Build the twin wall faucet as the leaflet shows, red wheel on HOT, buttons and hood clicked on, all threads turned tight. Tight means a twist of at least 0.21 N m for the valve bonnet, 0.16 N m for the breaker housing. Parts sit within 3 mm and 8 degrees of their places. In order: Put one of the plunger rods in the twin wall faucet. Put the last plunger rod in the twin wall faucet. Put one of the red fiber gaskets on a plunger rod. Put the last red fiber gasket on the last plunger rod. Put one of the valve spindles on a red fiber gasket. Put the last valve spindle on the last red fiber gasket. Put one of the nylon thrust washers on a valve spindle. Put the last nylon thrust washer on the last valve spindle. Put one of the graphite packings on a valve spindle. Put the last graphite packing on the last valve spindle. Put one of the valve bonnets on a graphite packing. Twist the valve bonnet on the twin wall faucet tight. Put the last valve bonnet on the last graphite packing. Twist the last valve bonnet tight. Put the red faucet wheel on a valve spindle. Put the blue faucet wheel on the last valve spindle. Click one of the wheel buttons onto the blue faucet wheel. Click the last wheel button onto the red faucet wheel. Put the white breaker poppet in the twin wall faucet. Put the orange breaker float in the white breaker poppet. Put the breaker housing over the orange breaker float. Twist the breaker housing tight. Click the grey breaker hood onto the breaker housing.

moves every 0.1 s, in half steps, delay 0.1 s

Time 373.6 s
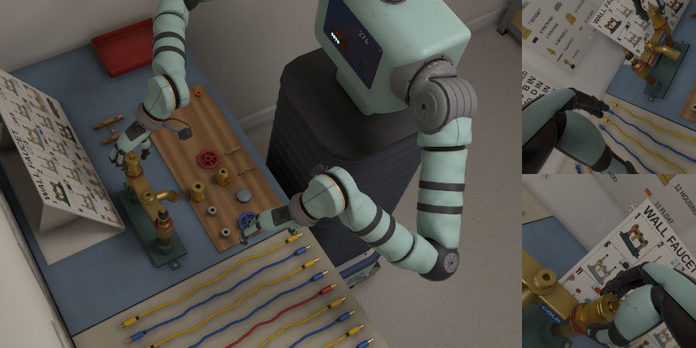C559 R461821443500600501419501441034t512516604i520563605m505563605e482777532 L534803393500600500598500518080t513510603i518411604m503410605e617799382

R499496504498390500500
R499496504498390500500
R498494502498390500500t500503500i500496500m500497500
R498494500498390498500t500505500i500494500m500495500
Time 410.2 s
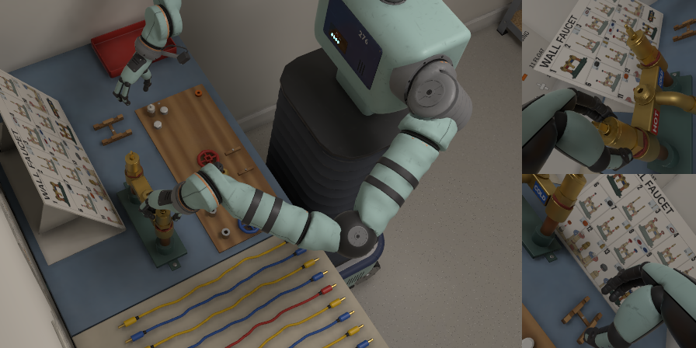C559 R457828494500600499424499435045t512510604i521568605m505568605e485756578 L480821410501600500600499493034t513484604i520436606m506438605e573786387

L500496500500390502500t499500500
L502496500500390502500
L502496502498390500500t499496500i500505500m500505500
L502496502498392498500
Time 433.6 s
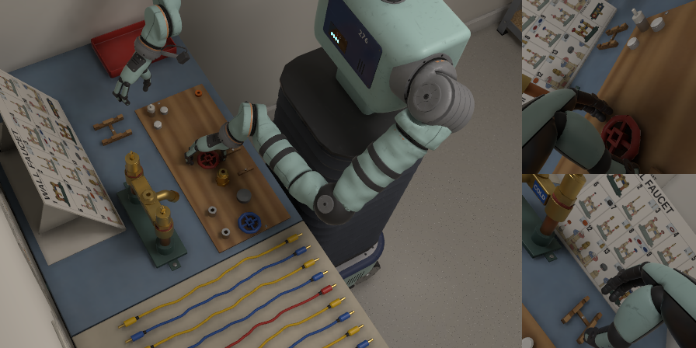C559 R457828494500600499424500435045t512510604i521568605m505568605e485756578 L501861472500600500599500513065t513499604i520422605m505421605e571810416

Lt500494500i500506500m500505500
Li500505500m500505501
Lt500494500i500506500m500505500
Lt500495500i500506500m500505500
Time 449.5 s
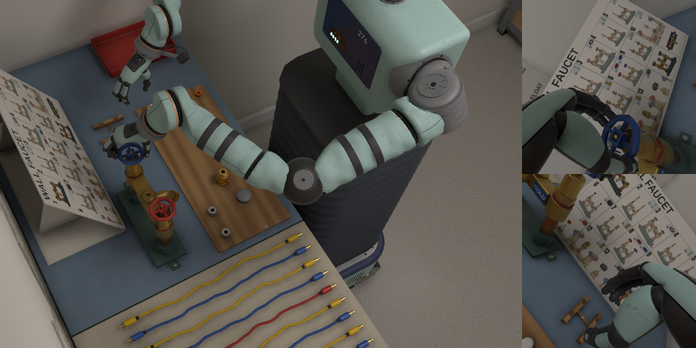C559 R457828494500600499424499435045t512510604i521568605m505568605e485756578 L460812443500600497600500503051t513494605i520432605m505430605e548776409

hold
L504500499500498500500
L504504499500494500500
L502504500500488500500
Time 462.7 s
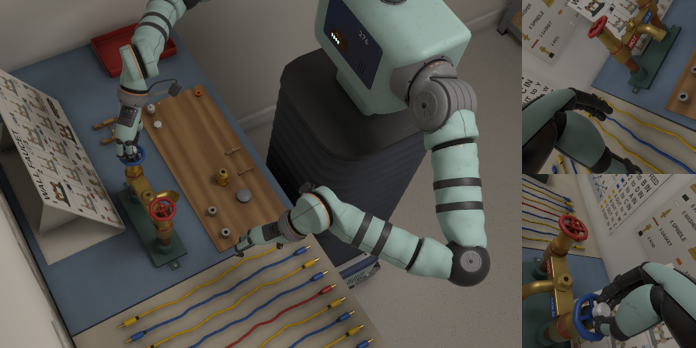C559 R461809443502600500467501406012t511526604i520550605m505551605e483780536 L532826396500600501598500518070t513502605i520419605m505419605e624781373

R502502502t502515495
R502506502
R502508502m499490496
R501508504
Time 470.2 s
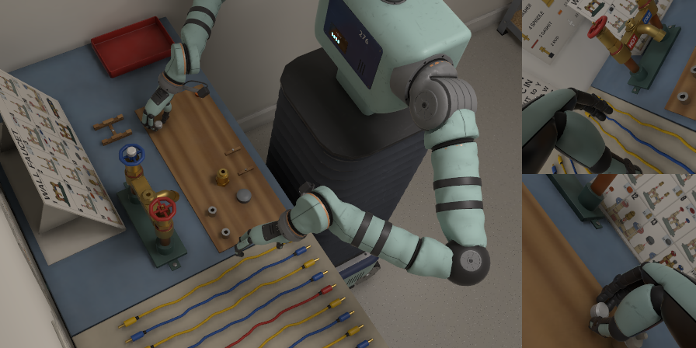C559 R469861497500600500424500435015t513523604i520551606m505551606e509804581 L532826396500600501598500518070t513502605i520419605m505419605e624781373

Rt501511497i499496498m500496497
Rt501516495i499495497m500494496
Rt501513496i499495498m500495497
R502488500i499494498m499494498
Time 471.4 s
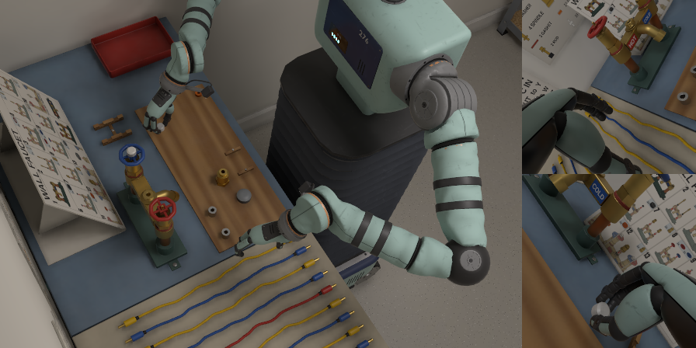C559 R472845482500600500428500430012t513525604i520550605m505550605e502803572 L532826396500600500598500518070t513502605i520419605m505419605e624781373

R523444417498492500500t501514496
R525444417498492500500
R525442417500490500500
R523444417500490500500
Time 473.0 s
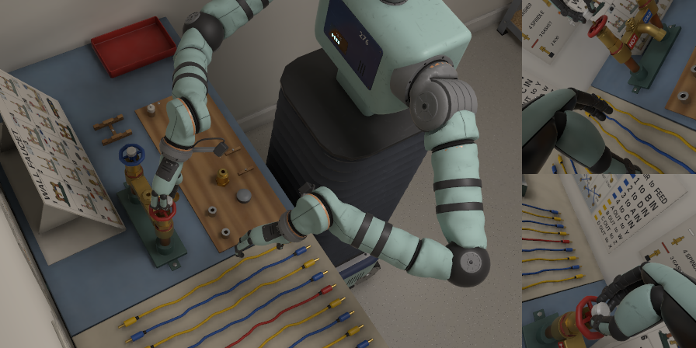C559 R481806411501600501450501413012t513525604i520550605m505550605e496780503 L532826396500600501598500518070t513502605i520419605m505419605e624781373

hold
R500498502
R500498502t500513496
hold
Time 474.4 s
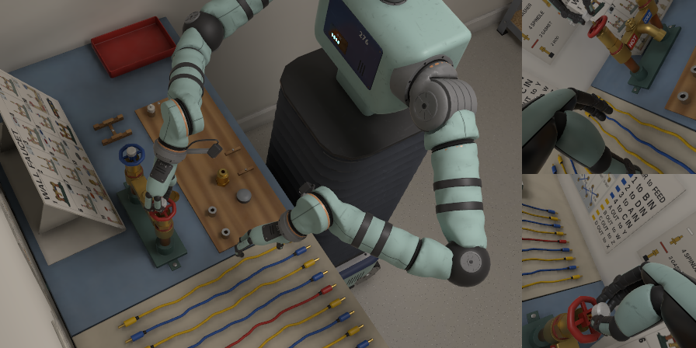C559 R479807411500600500450500413012t513525604i520550605m505550605e496780503 L532826396500600501598500518070t513502605i520419605m505419605e624781373

R503506505498500498500
R501506504
R501506504
R501504504
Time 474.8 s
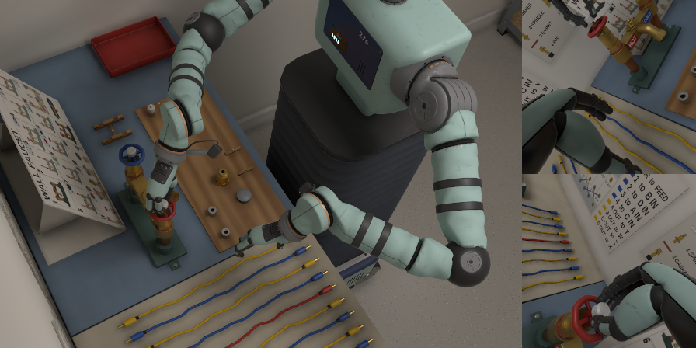C559 R480809411502600500451500413012t513525604i520550605m505550605e496781504 L532826396500600501598500518070t513502605i520419605m505419605e624781373

hold
R502498502
hold
hold
R501500504t500515495i499492497
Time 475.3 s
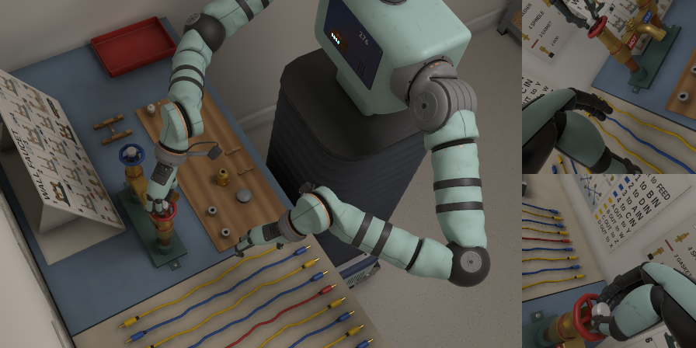C559 R480810411502600500451501413012t513525604i520550605m505550605e497781504 L532826396500600501598500518070t513502605i520419605m505419605e624781373

R501504504t500516495m500492497
R502506502t501516495
R502508502
R501510504
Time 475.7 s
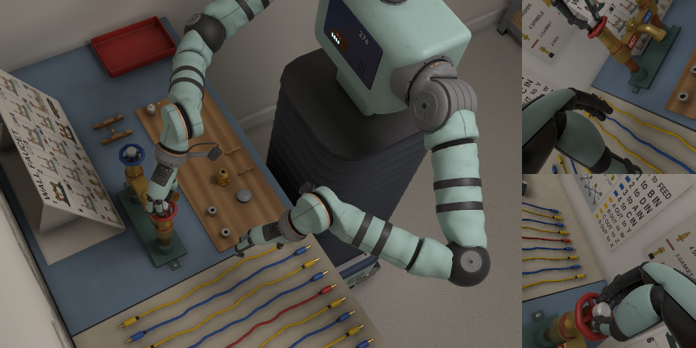C559 R480811411502600499451500413012t512525604i520549605m505551605e497782504 L532826396500600501598500518070t513502605i520419605m505419605e624781373

R501510504
R500506502
R501502504
R501496504
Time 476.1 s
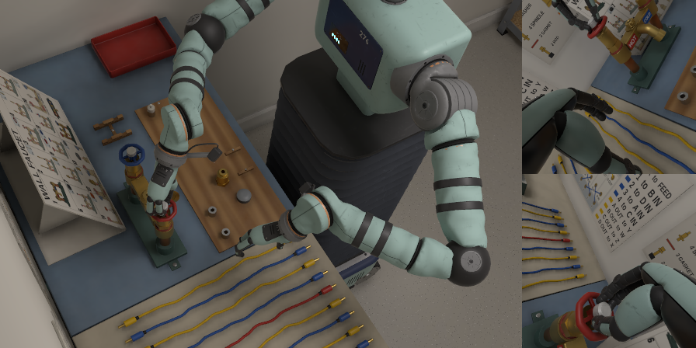C559 R480811411502600499451500413012t511525604i520549605m505551605e497782504 L532826396500600501598500518070t513502605i520419605m505419605e624781373

R501492504
R501488504
R502486502
hold
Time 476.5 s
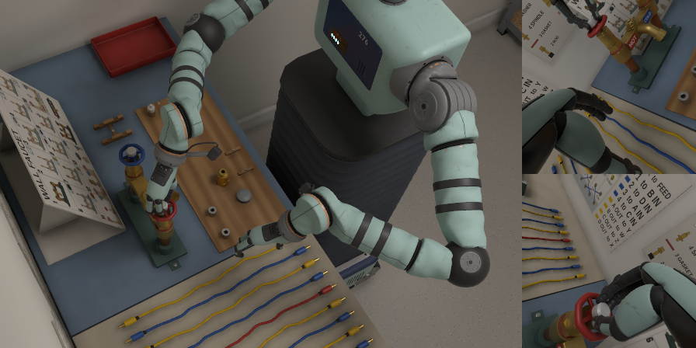C559 R480810411502600500451501413012t511525604i520549605m505551605e497782504 L532826396500600501598500518070t513502605i520419605m505419605e624781373

Rt503516495
hold
hold
Rt501508498i499496499m500495498
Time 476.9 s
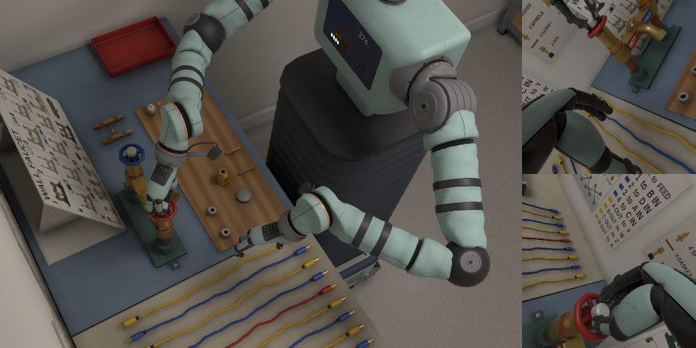C559 R480810411502600500451501413012t512525604i520550605m505551606e497781504 L532826396500600501598500518070t513502605i520419605m505419605e624781373

Rt499500500i500499500m500501500
Rt500499500i500501500
Rt500499500i500501500m500502500
Rt500499500i500502500m500502500
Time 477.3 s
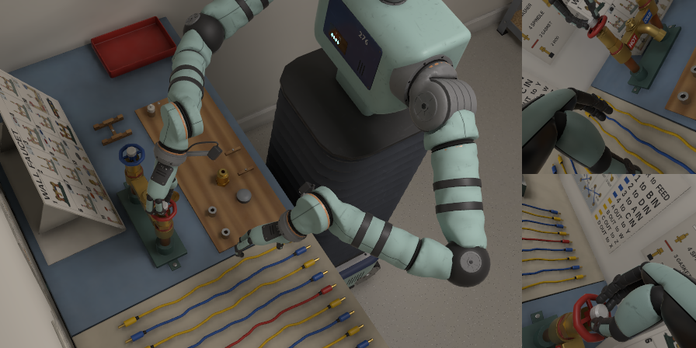C559 R480809410502600499451500413016t511523604i520551605m505552606e497781504 L532826396500600501598500518070t513502605i520419605m505419605e624781373

Rt500498500i500503500m500503500
Rt500495500i500507500m500507500
Rt501496500i500507500m500506499
Rt501498500
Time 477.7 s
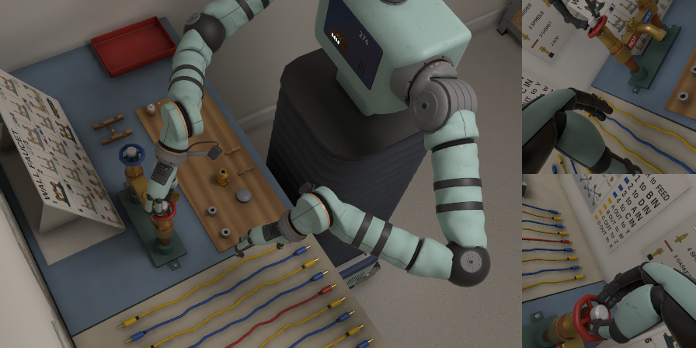C559 R480809411502600500451500413024t511520604i520556605m505558606e497781504 L532826396500600501598500518070t513502605i520419605m505419605e624781373

hold
R501490504t501499500i500503500m500502500
R501482506
R500466514m500501500
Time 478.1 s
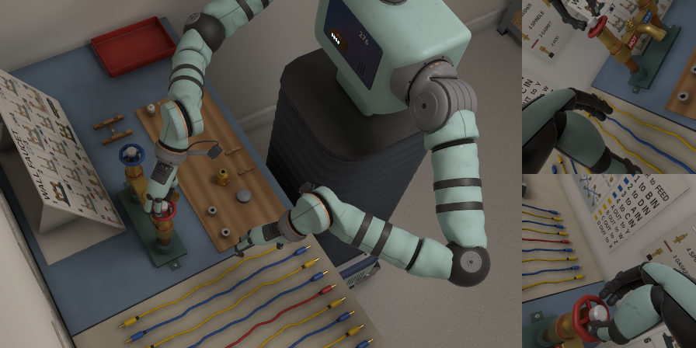C559 R480808411502600500451501413029t513519604i520560605m505561605e496781504 L532826396500600501598500518070t513502605i520419605m505419605e624781373

R498448526500502500500t500499500
R492448549500506500500
R488462575500508500500e467502555
R487484593500510500500
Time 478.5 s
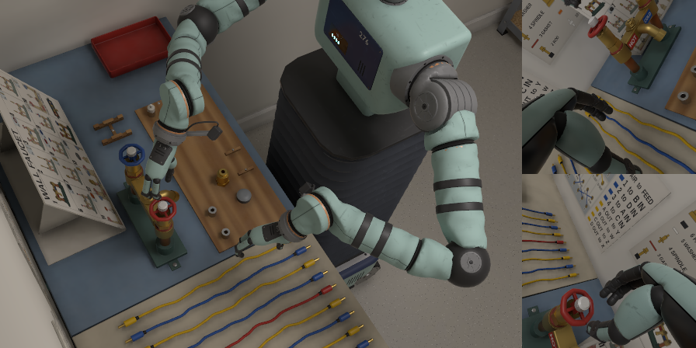C559 R479799418501600499448500414031t513518604i520561605m505561605e493779508 L532826396500600501598500518070t513502605i520419605m505419605e624781373

R486508599502510500500
R484524599502508498500
R485530597502508498500
R487532597502508500500
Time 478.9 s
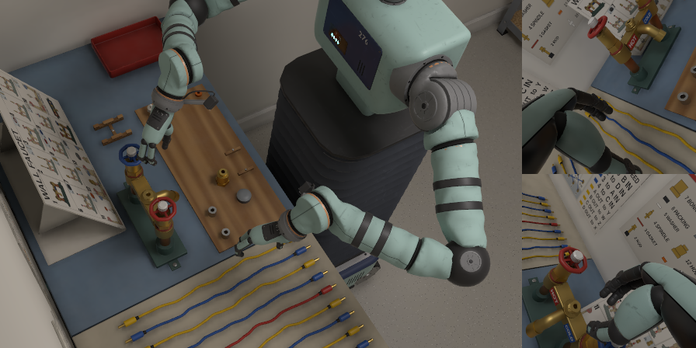C559 R475802439501600499443500418031t513518604i520561605m505561605e487785525 L532826396500600501598500518070t513502605i520419605m505419605e624781373

R486532599502508500500
R484532599502508498500
R484534599502508498500
R486534599500510500500
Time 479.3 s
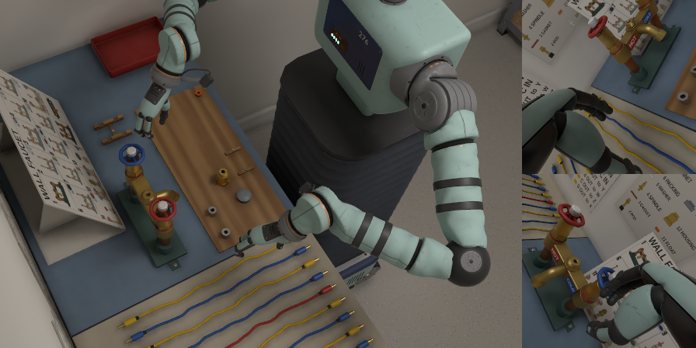C559 R472809460501600499438500422031t513518604i520561605m505561605e487791546 L532826396500600501598500518070t513502605i520419605m505419605e624781373

R486532599500510500500e528518592
R485532597502508500500e533514588
R485532597502508500500e537504587
R487536593502508498500e541502584
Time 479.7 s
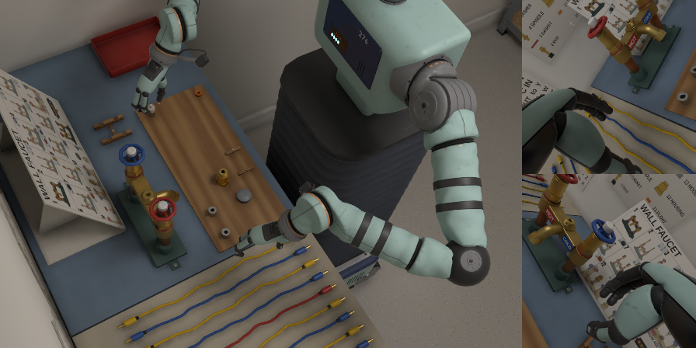C559 R468817482500600499433499426031t513518604i520561605m505561605e493794567 L532826396500600501598500518070t513502605i520419605m505419605e624781373

R488546589502508500500e545504576
R490560575502510500500
R493576558502510500500
R493580541500508500500
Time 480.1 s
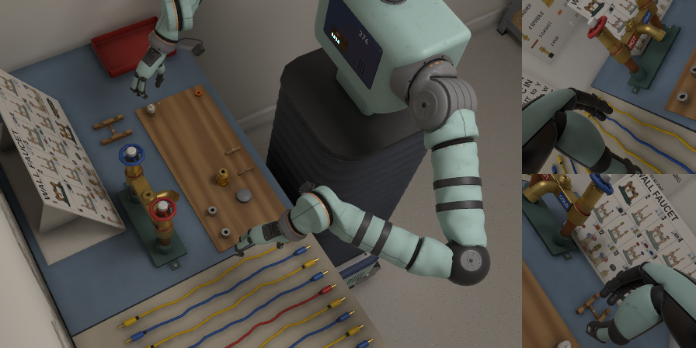C559 R465829499500600500428500431031t513518604i520561605m505561605e503796584 L532826396500600501598500518070t513502605i520419605m505419605e624782373

R498574526500506500500
R500558514500506502500
R501536508
R501518506
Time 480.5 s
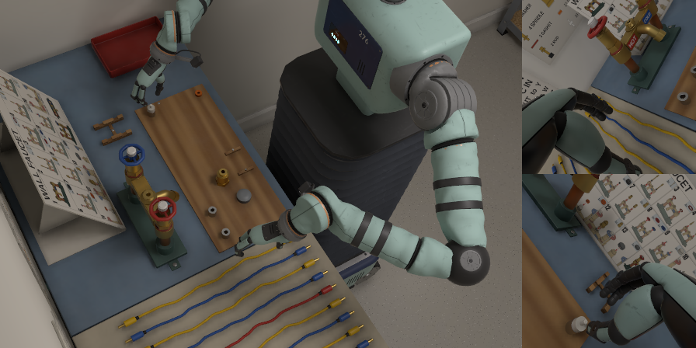C559 R464844505500600500425500434031t513518604i520561605m505561605e511801588 L532826396500600501598500518070t513502605i520419605m505419605e624781373

R502506502
hold
hold
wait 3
R502496498
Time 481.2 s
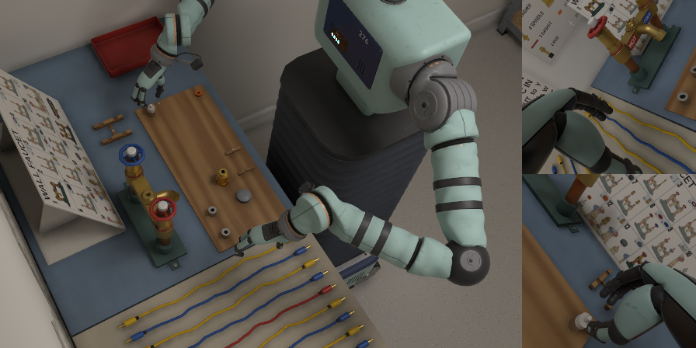C559 R464846505500600500424500434031t513518604i520561605m505561605e512802588 L532826396500600501598500518070t513502605i520419605m505419605e624781373

hold
hold
hold
R501504504502502500500
R499512506
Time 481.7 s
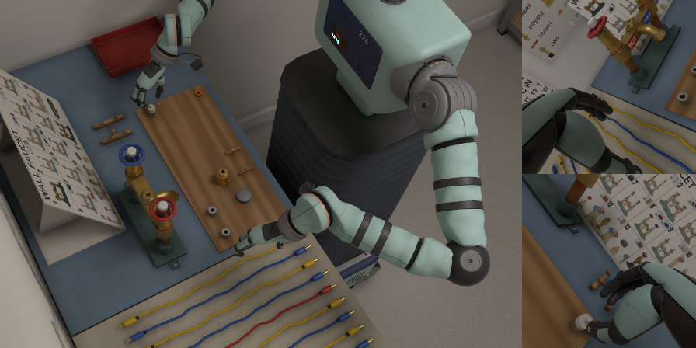C559 R464846505500600500424500434031t513518604i520561605m505561605e512802588 L532826396500600501598500518070t513502605i520419605m505419605e624781373

R499524506
R501532504
R501530504
R502524502
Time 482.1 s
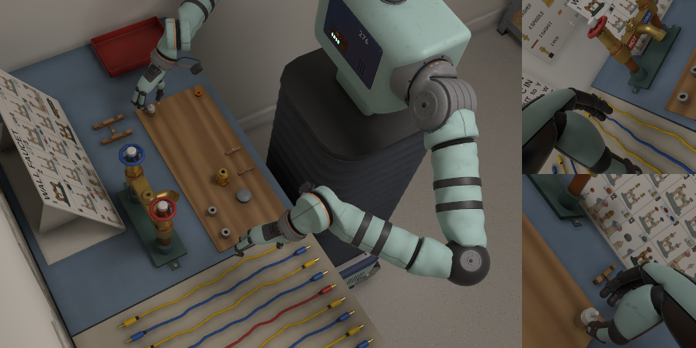C559 R464851506500600501424500435031t513518604i520561605m505561605e514804587 L532826396500600501598500518070t513502605i520419605m505419605e624781373

R502516500
R502510500500500500500
hold
hold
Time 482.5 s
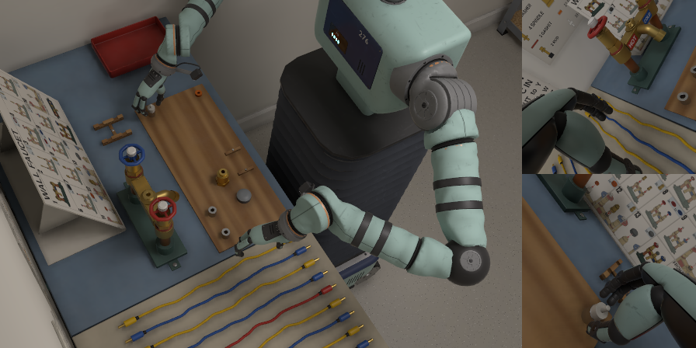C559 R464856506500600501424501435031t513518604i520561605m505561605e515806587 L532826396500600501598500518070t513502605i520419605m505419605e624781373

Rt500503500i500497500m500497500
Rt500505500i500495500m500495500
Ri500495500
Rt500504500i500495500m500495500
Rt500504500i500495500m500495500
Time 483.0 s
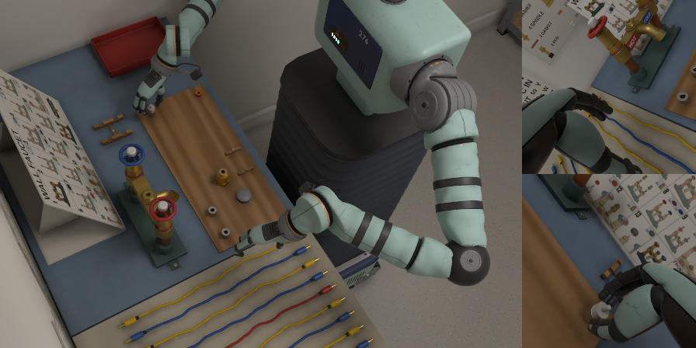C559 R464856506500600501424500435023t513522604i520557605m505557605e515806586 L532826396500600501598500518070t513502605i520419605m505419605e624781373

Ri500494500m500495500
Rt500504500i500494500m500495500
Rt500502500i500494500m500495500
Ri499499500m500499500
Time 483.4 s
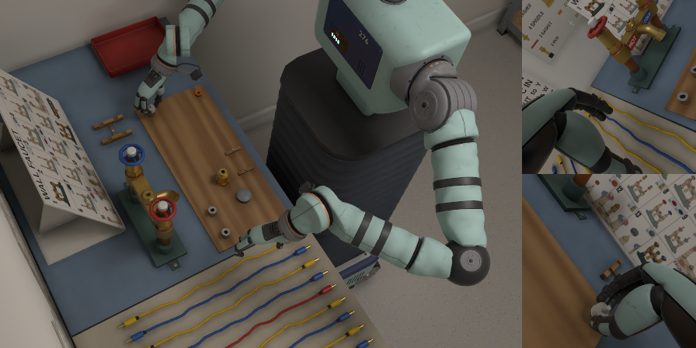C559 R464856506500600501424500435014t513524605i521551606m505552605e515806586 L532826396500600501598500518070t513502605i520419605m505419605e624781373

Rt500506498i499498498m500498498
R502500502t501510497i499496498m500497498
Rt501511497i499495498m500495498
R502496500i499494498
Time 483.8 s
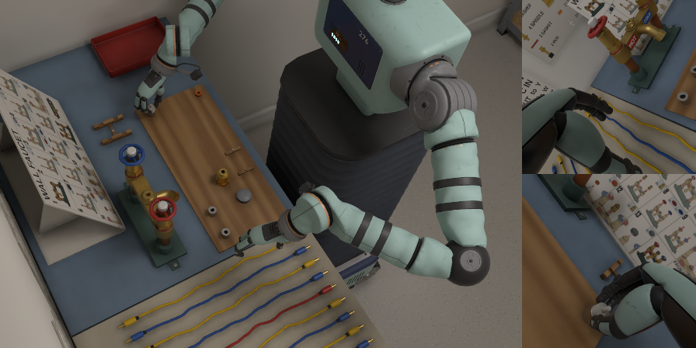C559 R464856506500600501424500435013t513526604i520550605m505551605e515806587 L532826396500600501598500518070t513502605i520419605m505419605e624781373

R502488500
R500480500
R500470498
R504460490
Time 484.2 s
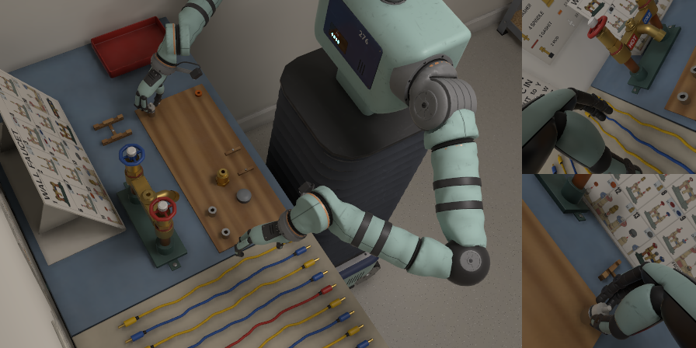C559 R464854506500600501424500435012t513526604i521550605m506551605e514805587 L532826396500600501598500518070t513502605i520419605m505419605e624781373

R509454471500498500500
R516450450500496500500
R525452431500496500500
R531456420500494500500
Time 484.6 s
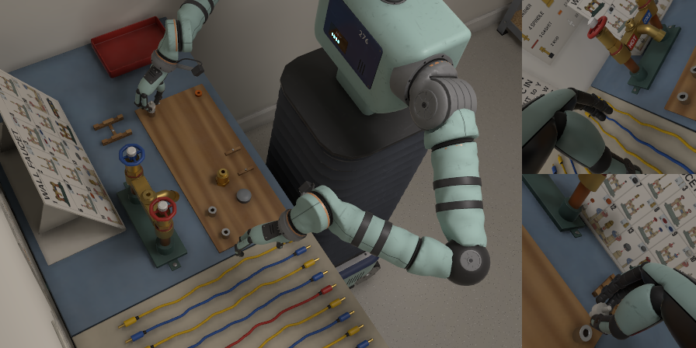C559 R465845499500600501425500434012t513526604i521550605m506551605e510805583 L532826396500600500598500518070t513502605i520419605m505419605e624781373

R534458414500494500500
R534460414500496500500
R536460415498496500500
R536462417498494500500
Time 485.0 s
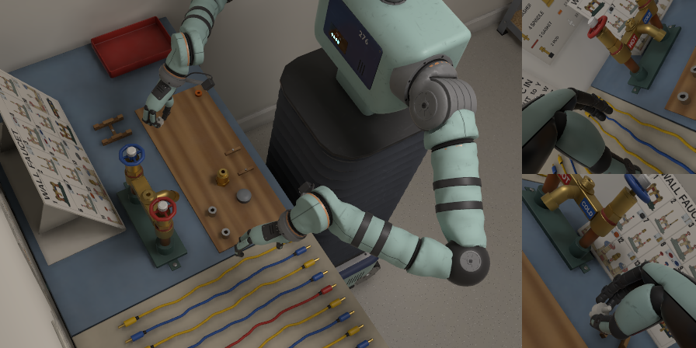C559 R472836480500600501427501431012t513526604i521550605m506551605e505808567 L532826396500600501598500518070t513502605i520419605m505419605e624781373

R534462416500494500500
R534460414500494500500
R534460414
R532460416498496500500
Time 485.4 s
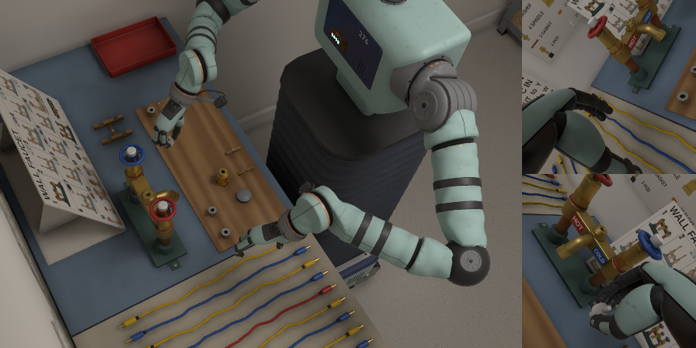C559 R480828461500600501430501428012t513526604i521550605m506551605e501808548 L532826396500600501598500518070t513502605i520419605m505419605e624781373

R526462413498494500500
R512468413498494500500
R480480422500494500500
R450490431500494500500
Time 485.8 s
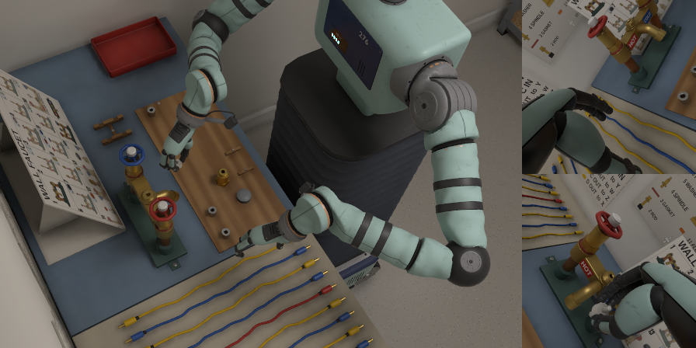C559 R485821441500600501433501426012t513526604i521550605m506551605e500804528 L532826396500600501598500518070t513502605i520419605m505419605e624781373

R437498448498496500500
R441502466496496501500
R456502481
R473500492
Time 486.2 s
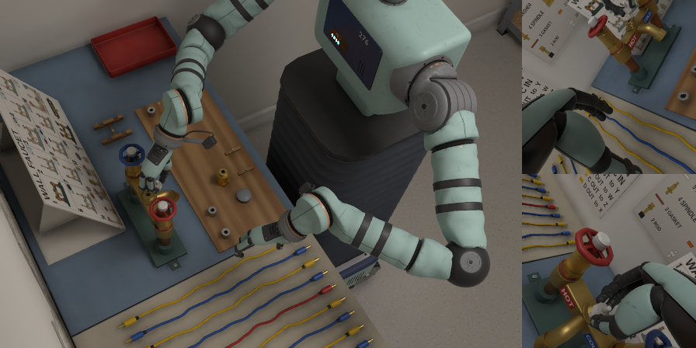C559 R474821428501600501436502423012t513526604i521550605m506551605e497795517 L532826396500600501598500518070t513502605i520419605m505419605e624781373

R486498500
Rt501510497i499495499m499494497
hold
hold
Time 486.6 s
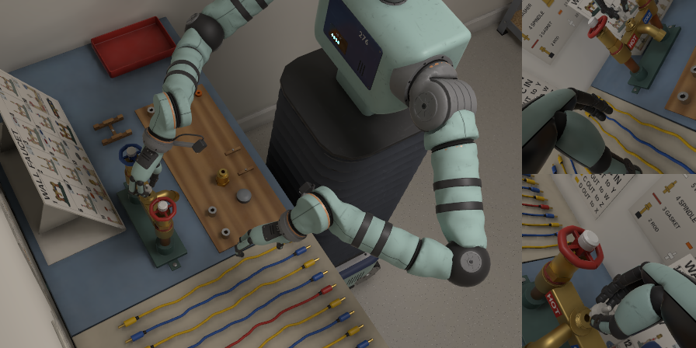C559 R470821427500600500436500423012t513526604i521550605m506551605e497794516 L532826396500600501598500518070t513502605i520419605m505419605e624781373

hold
hold
hold
hold
R501504506
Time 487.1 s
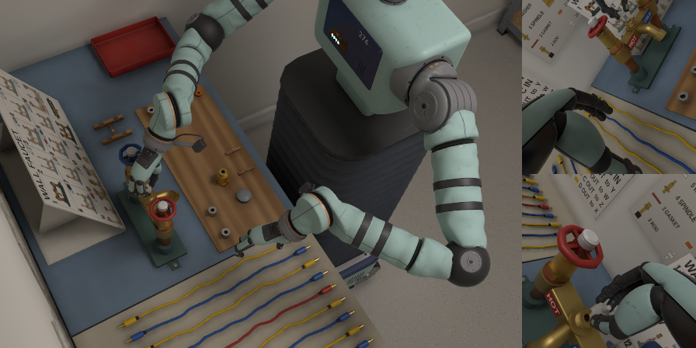C559 R470821427500600500436500423012t513526604i521550606m505551605e497794516 L532826396500600501598500518070t513502605i520419605m505419605e624781373

R503510507498498498500
R503512505
R502514502
R502514502
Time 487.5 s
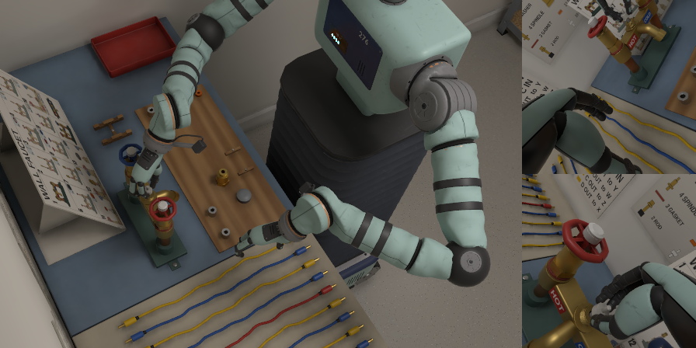C559 R470824427501600499437500423012t513526604i521550606m505551605e497795517 L532826396500600501598500518070t513502605i520419605m505419605e624781373

R502512502
R502506502
R501500504
Rm500496498
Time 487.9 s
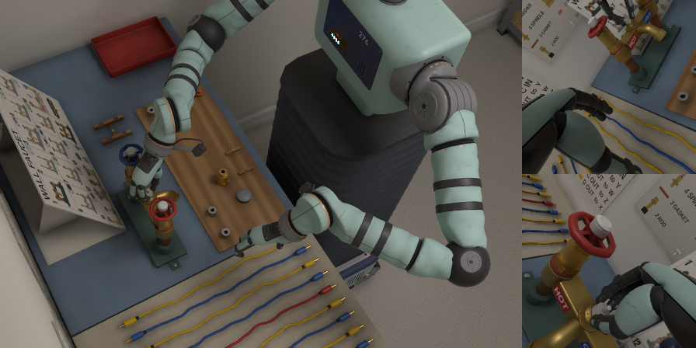C559 R470826427501600500437500423012t513526604i521550606m505551605e498796517 L532826396500600501598500518070t513502605i520419605m505419605e624781373

hold
Rt501508498i499496499m500497499
Rt500503500i500499500m500499500
Rt500499500i500501500m500501500
Rt500499500i500501500
Rt500498500i500502500m500502500
Rt500498500i500503500m500502500
Rt500495499i500507499m500506500
Rt500496500m500507501
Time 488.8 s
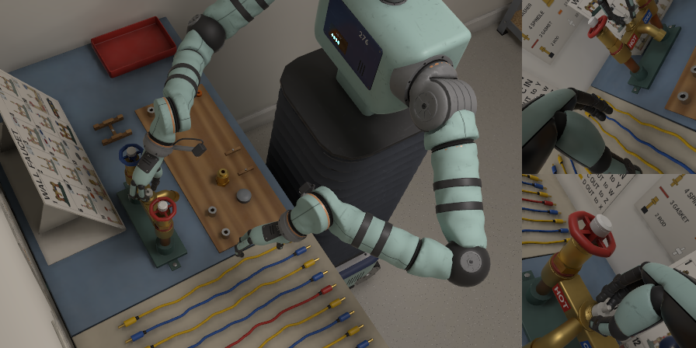C559 R470827427501600500437500423017t513523605i521553606m505553605e498796517 L532826396500600501598500518070t513502605i520419605m505419605e624781373

Rt500498500i499504500
Rm500502500
R502494502
R502484502
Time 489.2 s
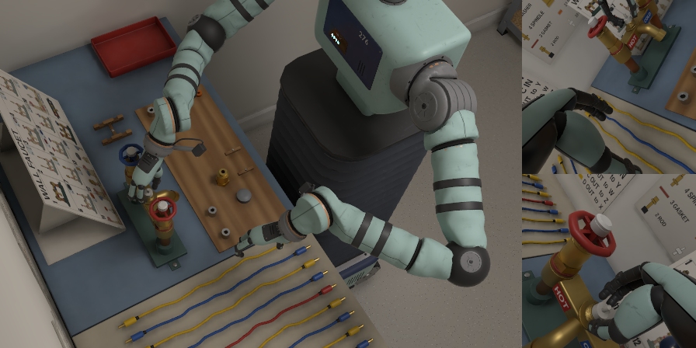C559 R470827427501600500437500423026t513520604i520558605m505559605e498796517 L532826396500600501598500518070t513502605i520419605m505419605e624781373

R501472504t500497500i500503500m500502500
R502450511500502500500
R503426517500504502500i500502500
R507412532500506500500t500499500
